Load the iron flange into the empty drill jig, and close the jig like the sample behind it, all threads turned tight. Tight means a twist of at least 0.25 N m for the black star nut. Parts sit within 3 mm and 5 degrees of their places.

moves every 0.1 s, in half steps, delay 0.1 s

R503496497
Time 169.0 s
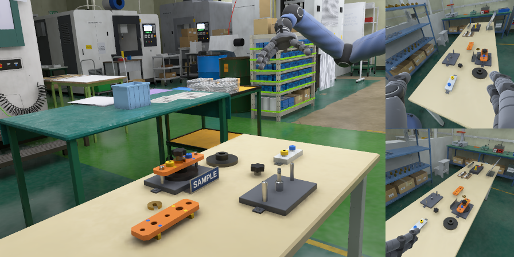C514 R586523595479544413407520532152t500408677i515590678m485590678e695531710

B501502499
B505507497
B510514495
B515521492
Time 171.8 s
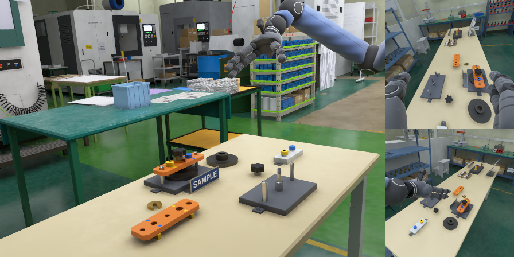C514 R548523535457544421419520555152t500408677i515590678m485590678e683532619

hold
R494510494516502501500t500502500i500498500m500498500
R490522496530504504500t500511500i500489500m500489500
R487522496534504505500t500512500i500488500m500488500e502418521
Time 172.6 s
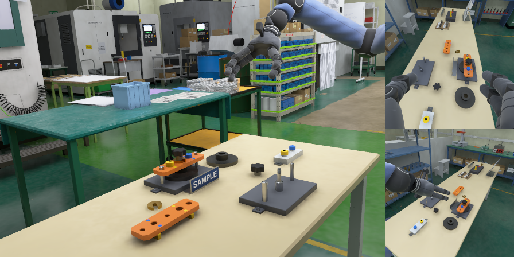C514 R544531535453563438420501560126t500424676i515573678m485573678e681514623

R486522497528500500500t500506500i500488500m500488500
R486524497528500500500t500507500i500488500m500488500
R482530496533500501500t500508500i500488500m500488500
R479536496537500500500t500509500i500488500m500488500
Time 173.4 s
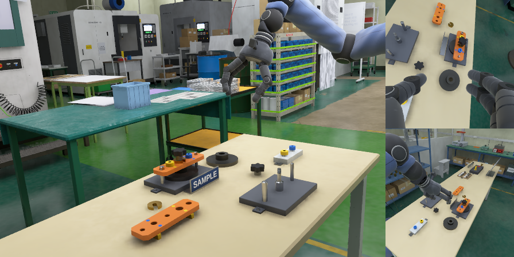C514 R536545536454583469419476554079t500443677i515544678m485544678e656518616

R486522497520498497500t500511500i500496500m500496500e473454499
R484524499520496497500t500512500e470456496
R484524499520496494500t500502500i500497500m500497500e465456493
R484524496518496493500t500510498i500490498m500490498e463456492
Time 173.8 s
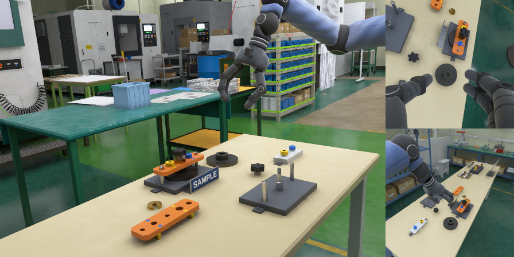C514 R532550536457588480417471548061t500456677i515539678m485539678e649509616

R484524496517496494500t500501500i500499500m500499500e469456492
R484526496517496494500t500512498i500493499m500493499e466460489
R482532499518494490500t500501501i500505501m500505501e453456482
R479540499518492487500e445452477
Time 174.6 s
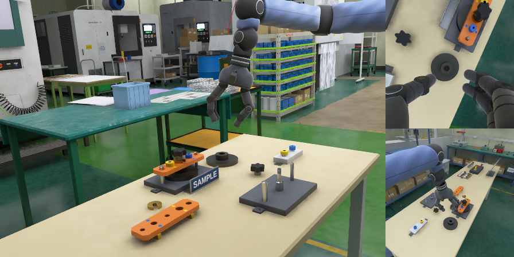C514 R523567537475597499408477531054t500461677i515538678m485538678e628489607

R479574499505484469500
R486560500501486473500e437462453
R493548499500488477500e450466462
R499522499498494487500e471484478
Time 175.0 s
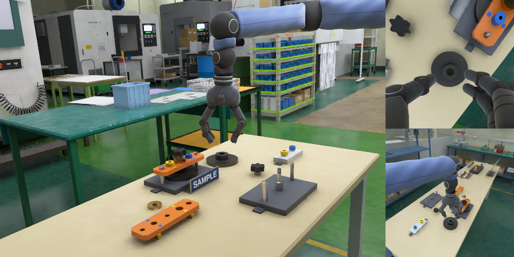C514 R519582537496600501402496520055t500461677i515538678m485538678e613484597

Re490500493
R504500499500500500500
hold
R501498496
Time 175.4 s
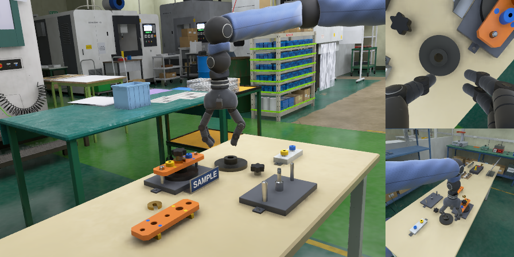C514 R519584537500600500402500518055t500461677i515538678m485538678e609482594

R507502487e496494496
R512506476e496482496
R521512462e491472492
R526516453e486460483
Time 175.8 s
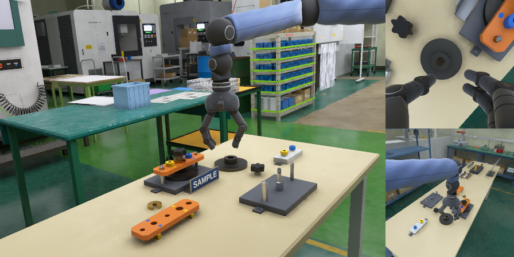C514 R521586534500600500402500518055t500461677i515538678m485538678e609480593

R525516454500498500500e486462483
R519514466e489472486
R512512481e491480489
R507516493t500501500e494494494
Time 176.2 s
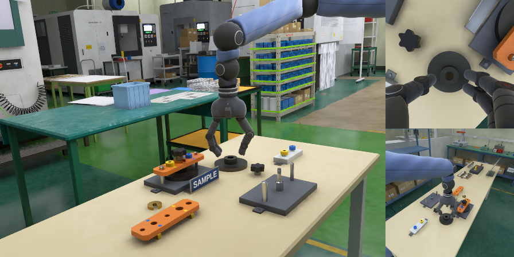C514 R525590526500600501402500517055t500461677i515538678m485538678e606472590

R501518499t500504499i500498500m500498500e494502494
R501518499t500503500
R503516497t500505499i500496499m500496499
R501506499t500512497i500490498m500490498
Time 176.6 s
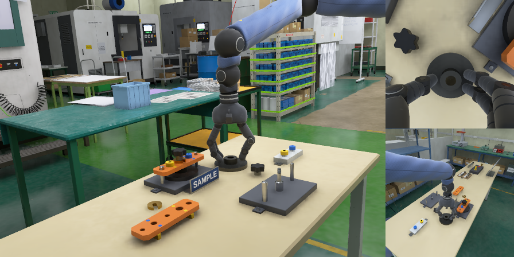C514 R526595526500600500402500517050t500464676i515537678m485537678e605470589

R501502499t500505500i500494500m500494500
Rt500503501i500491501m500491501
Rt500504499i500498500m500498500
R501498499t500516495i500491497m500490497
Rt500527489i500484494m500483494
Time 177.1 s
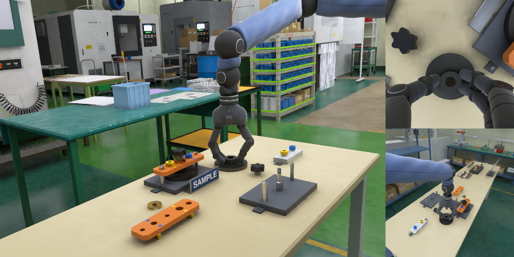C514 R525595526500600500402500517037t500469676i515529678m485529678e605471589

Ri500484494m500483494
Rt500528489i500481494m500480493
Ri500480494
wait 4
R503494497
R503492494
hold
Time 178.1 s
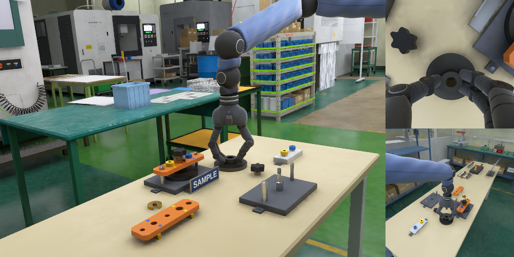C514 R525596526500600500402500517033t500473675i515528677m485528677e605471589

hold
hold
R503478497500498500500
R504462493500492500500
R510438479500476500500
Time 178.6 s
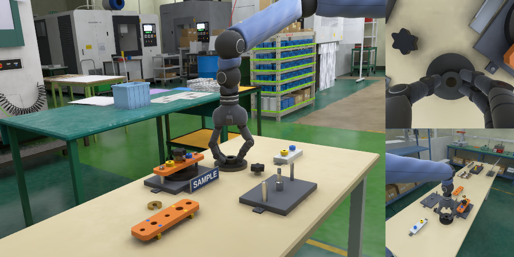C514 R526595526500600500401500517033t500473675i515528677m485529677e605471589

R518418462500460500500
R527412435500440500500e491454483
R536422415500426500500e483448472
R541438400500414500500e474454464
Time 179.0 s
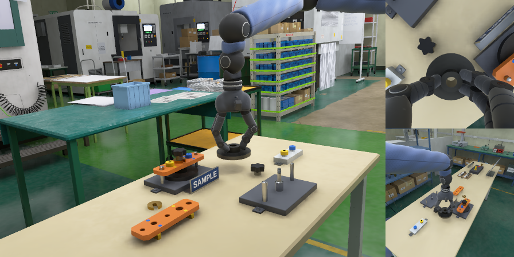C514 R529582519500600500401500490033t500473675i515528677m485529677e606464588

R543454399501412499500e471466464
R544464398501410499500e465468455
R545472393499408499500e464468451
R547478392499410499500t500526490m500478493e463474450
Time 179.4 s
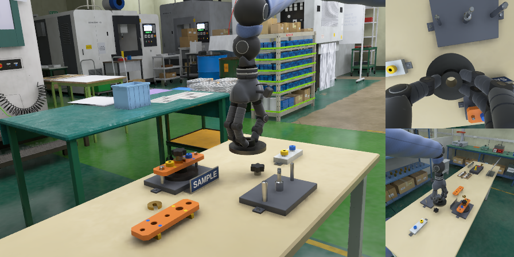C514 R538573498499600501426500433033t500473675i515528677m485529677e600455580

R545484391499416499500e458480445
R545492393500426500500e455486440
R541500403500438500500e458492443
R530506432499458499500e470502459
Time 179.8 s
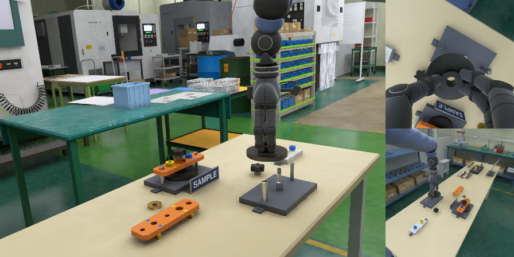C514 R546571479500600501472501404033t500473676i515528677m485529678e591449568

R521510459499476499500e481506476
R511506483e493508493
Re500508503
hold
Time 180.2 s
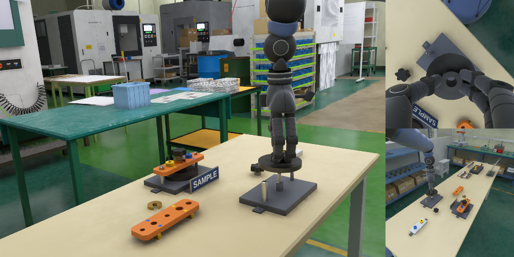C514 R552574466500600501499501400033t500473676i515528678m485529678e586450560

hold
R500508500497500500500
R500524503494500500500
R501534504e500530514
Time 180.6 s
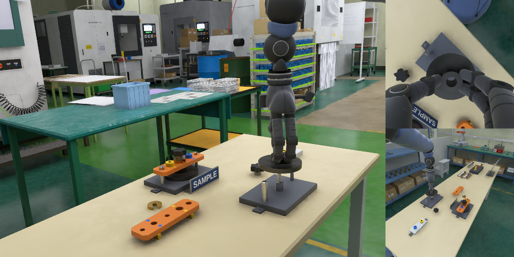C514 R552575466500600500499500400033t500473676i515528678m485529678e586451561

R503532503e496524504
R503524497e494520500
R503516497e497518500
R503512497e499514501
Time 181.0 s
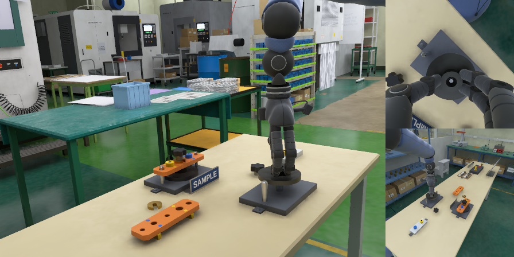C514 R552583467500600498499498400033t500473676i515528678m485529678e585456562

R501512499e497516500
R501514499e497518503
R503516497e497520503
R503514497e497516500
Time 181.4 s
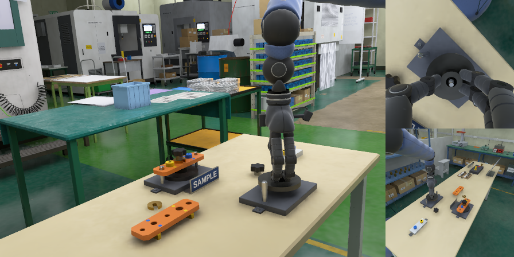C514 R551587467500600498499498400033t500473676i515528678m485529678e584459562

R501508499e500510503
R503502497e500506500
R503504497t500520493i500485496m500483495e501504504
Rt500507498i500495499m500494499e501504504
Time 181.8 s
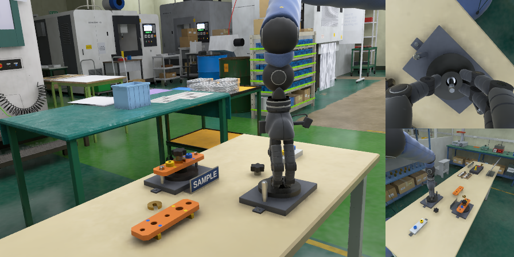C514 R552591467500600498499498400033t500473676i515528678m485529678e583461561

Rt500499500i500501500m500501500
Rt500498500i500502500m500502500
Rt500497500i500503500m500503500
R501496499t500497500i500504500m500504500
Rt500492500i500506500m500506500
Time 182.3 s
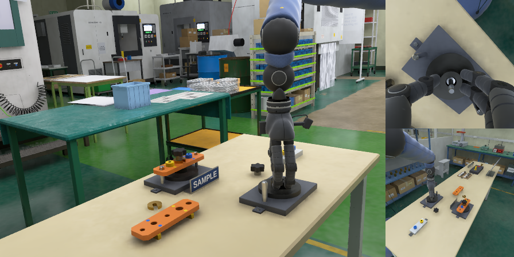C514 R552592467500600498499498400039t500470676i515531678m485531678e583461561

Rm500504500
hold
hold
hold
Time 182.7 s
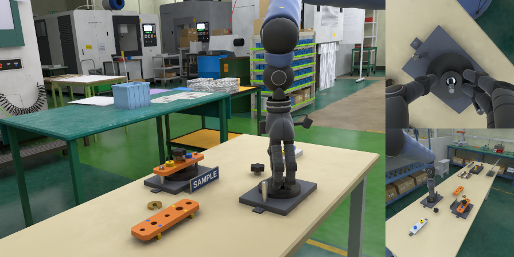C514 R552591467500600498499498400052t500462676i515536678m485536678e583461562

hold
R503484497
R503470497
R501450499
R496436496500498503500t500495501i500505500m500505500
R473434485500492511500t500492501i500508500m500508500
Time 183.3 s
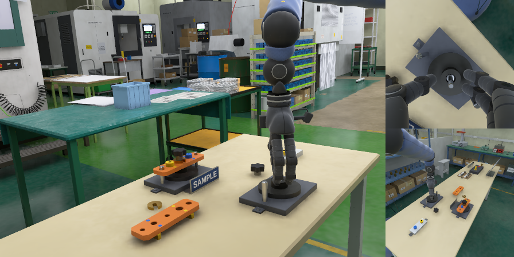C514 R552586467500600498499498400052t500462676i515536678m485536678e585458562

R446442472500484525500t500493500e504464490
R425464463501478548500e501478493
R417482459499474566500e501488496
R412492456502470569500e493502493
